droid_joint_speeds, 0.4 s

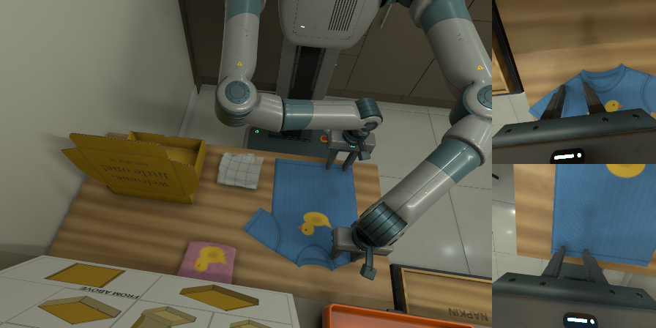R joints 76 2 -99 103 -106 85 -79, 447 108 17, 0 -1 -100, 2 -100 1, 44. L joints 84 15 -105 60 -87 73 -134, 746 117 21, 0 0 -100, 2 -100 0, 44. Torso joints 697. Base. Camera 979 -135 835, -52 -6 -85, -13 99 1

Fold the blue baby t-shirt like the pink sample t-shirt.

[-0.01, 0.00, 0.00, -0.01, -0.01, 0.00, 0.00, 0.65, -0.02, -0.01, 0.00, -0.03, -0.01, -0.01, -0.01, 0.66, 0.000, 0.000, 0.000, 0.000]
